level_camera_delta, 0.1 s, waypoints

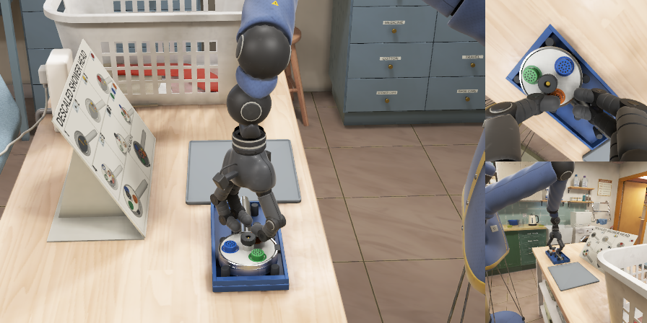R 13 825 1206, 1 100 -2, -69 2 72, 20, tips 0 -21 154, 15 21 160, -15 22 160. Base. Camera 881, 0 49 87, 100 0 0

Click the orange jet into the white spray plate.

R500480500502501502540t500471511i500512500m500511500 B500500500
